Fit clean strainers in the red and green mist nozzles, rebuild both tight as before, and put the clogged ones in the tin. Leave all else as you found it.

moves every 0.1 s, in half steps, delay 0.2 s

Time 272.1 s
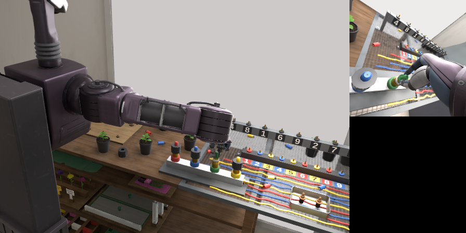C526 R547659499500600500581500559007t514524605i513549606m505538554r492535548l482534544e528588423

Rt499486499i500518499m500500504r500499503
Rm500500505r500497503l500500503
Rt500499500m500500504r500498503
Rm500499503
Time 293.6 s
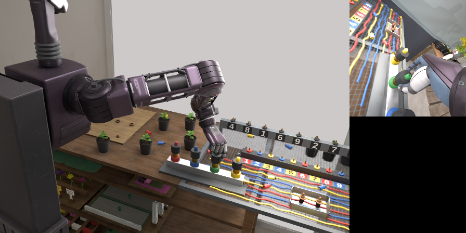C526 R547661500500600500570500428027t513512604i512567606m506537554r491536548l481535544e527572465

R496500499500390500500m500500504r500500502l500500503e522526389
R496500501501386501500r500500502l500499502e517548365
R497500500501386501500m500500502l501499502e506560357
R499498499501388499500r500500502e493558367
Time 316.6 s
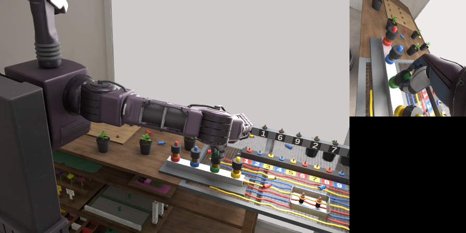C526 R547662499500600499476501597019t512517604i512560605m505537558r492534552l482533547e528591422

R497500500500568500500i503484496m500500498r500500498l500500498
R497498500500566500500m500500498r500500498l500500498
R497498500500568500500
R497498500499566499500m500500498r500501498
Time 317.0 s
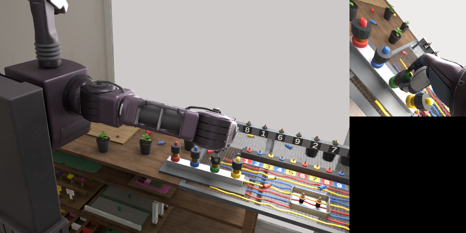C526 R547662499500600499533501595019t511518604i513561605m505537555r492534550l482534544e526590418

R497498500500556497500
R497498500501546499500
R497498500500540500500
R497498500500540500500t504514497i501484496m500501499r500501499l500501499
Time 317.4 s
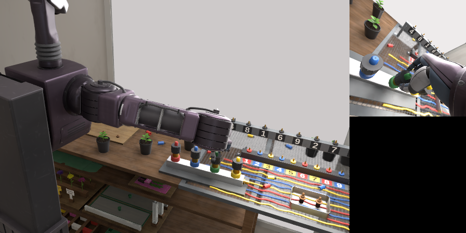C526 R547662499500600500564500577019t511518604i513561605m505537553r492535548l482534544e527591419

R497498500500540500500
R497498500500540500500e507496524
R497498500499538499500
R497498500499538499500
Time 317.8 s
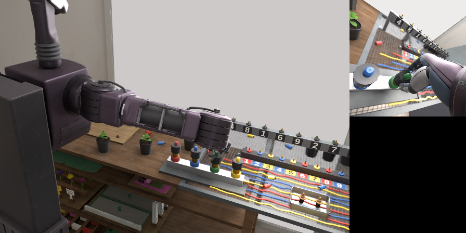C526 R547662499500600500585500553019t511517604i513561605m505538552r492536547l482535543e528591424

R497498500500540500500
R497498500500536500500
R497498500499528499500
R497498500499518499500t506515497
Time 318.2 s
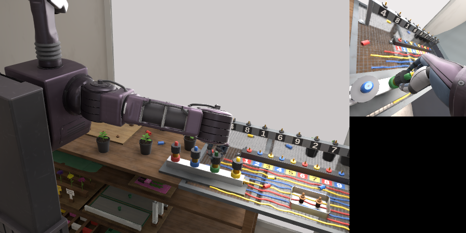C526 R547662499500600500595500531019t511517604i513560605m505538552r492536547l482535543e529592429

R497498500500514500500
R497498500500514500500
R497498500500514500500
R497498500500514500500
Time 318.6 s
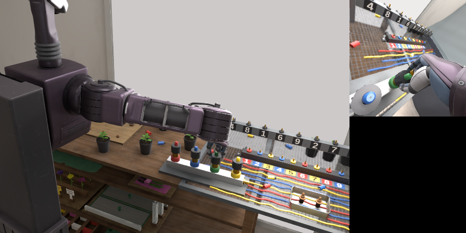C526 R547662499500600500598500518019t510517604i513560605m505538552r492536547l482535543e530592432

R497498500500514500500
R497498500500514500500
R497498500500514500500
R496498501500514500500t508515497e502496516
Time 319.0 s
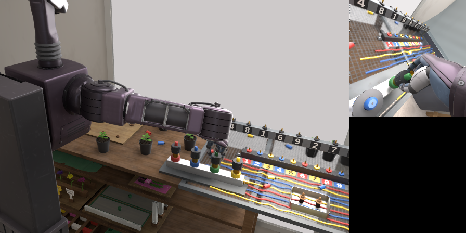C526 R547662499500600500600500508019t510517604i513560605m505538552r492536547l482535543e530593434

R496498501500514500500e503486517
R497498500500496500500e499504493
Re498508484
Rt510515497i501485496
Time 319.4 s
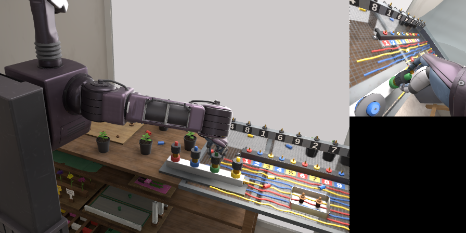C526 R547662499500600500600500503019t510517604i513561605m505538552r492536547l482535543e530592435

R497498500
hold
Rt505509498i500491498
Rt501502500i500498500
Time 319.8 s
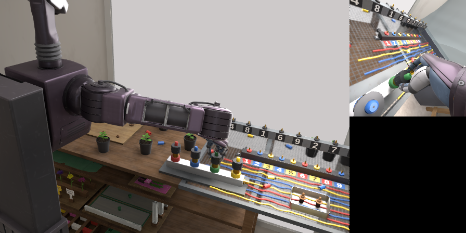C526 R547662499500600500600500506020t511517604i513561605m505538552r492536547l482535543e530593434

Rt500498500i500502500
Rt500496500i500504500
Rt501492500i500507500m500500502r500499501l500499501
Rt501486500i500515500m500499505r500498503l501498502
Rt501489500i500512500r500499505l500499504
Ri500506500m500500505r500499504l500499503
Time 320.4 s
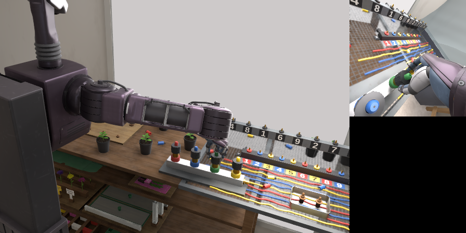C526 R547662499500600500600500505033t511508604i513570606m505538554r492535548l482534544e530593435

Rt501498500m500500505
Rr500500502l500500501
R497492500m500499503l500500501
R497472500r500500502l500500501
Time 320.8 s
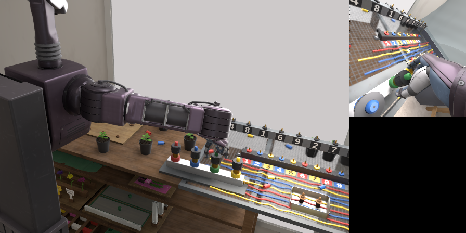C526 R547662499500600500600500505042t512502604i513576606m505537561r492534553l482533547e530593435

R499448501m500500501l500500501e501466496
R500430500500504500500r500500502l500500503
R500416500500508500500e499424501
R508406494500512500500e493400504
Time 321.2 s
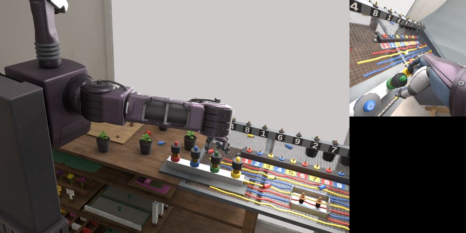C526 R547652499500600500600500504042t513502604i513576606m505537562r492534555l482533549e530587434

R521394490499514499500e487398499
R530400487499516499500e484418490
R530420487497514500500e486440492
R520452491e490464496
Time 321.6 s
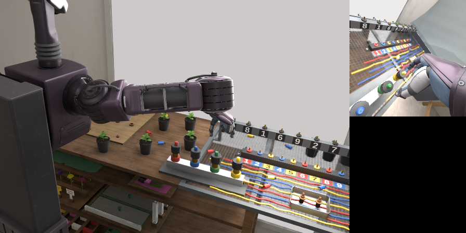C526 R551633497500600500600500495042t513502604i513576606m505537562r492534556l482533550e528568433

R507480499500504500500
hold
R499500501
hold
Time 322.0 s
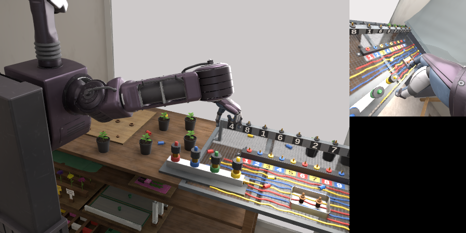C526 R554627496500600500600500491042t513502604i513576606m505537562r492534556l482533550e527564433

hold
hold
hold
hold
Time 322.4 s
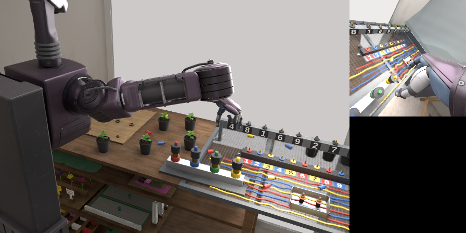C526 R554627496500600500600500491042t513502604i513576606m505537562r492534556l482533550e527564433

hold
hold
hold
hold
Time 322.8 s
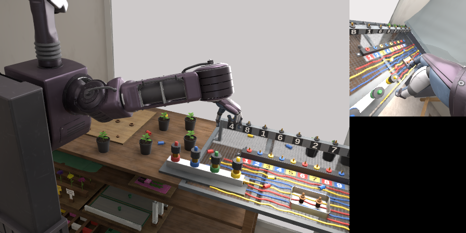C526 R554627496500600500600500491042t513502604i513576606m505537562r492534556l482533550e527564433

done
